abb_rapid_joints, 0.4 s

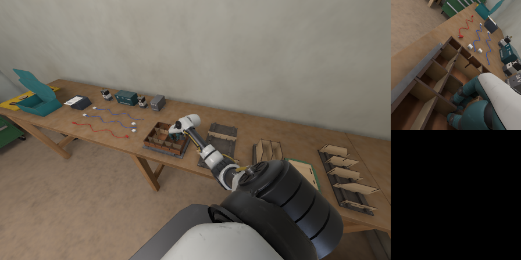R joints 20 21 83 41 -67 -36, 546 -321 43, 9 -1 -100, 86 51 7, 0, tips 14 39 124, 24 54 126, 7 54 125, -10 43 56, -22 42 51. Torso joints 450. Base. Head -42 46. Camera 51 -57 704, 52 -46 -72, -66 -75 0
MoveAbsJ [19.9,20.9,82.8,40.7,-67.3,-36.3], vmax, fine, tool0;
g_MoveTo 0.4;
Set_thumb [14.4,38.9,124.4];
Set_index [23.9,54.5,126.1];
Set_middle [6.6,54.2,125.3];
Set_ring [-9.8,42.5,55.8];
Set_little [-21.9,41.6,50.8];
Set_torso [450.5];
Set_base [0.0,0.0,0.0];
Set_head [-41.5,46.3];

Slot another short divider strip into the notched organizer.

MoveAbsJ [19.9,21.4,84.6,40.6,-68.8,-35.0], vmax, fine, tool0;
g_MoveTo 25.1;
Set_thumb [14.3,26.2,124.4];
Set_index [23.6,69.0,125.9];
Set_middle [6.5,68.1,125.1];
Set_ring [-9.8,39.5,58.8];
Set_little [-20.9,38.6,53.8];
